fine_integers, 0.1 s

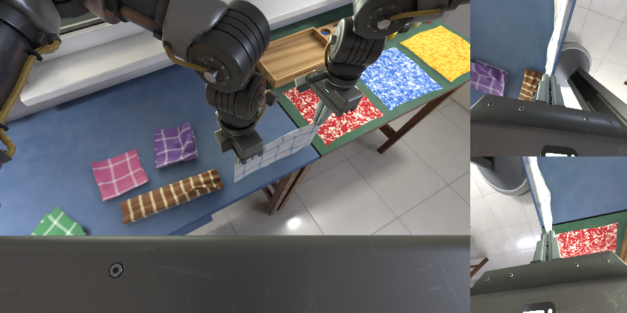R 477 -217 933, -5 1 -100, 88 47 -5, 2. L 367 -13 933, -2 -5 -100, -88 -47 5, 2. Base. Head 0 62. Camera 115 0 1409, 47 0 -88, 0 -100 0
47697,-21657,93310,-15965,-26483,363,216,36699,-1293,93333,26465,-15855,96,213,0,0,0,-14,10811

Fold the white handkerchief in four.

45883,-22661,93282,-15917,-26393,565,400,34922,-2254,93321,26310,-15784,-78,397,-1,0,-6,-42,10815
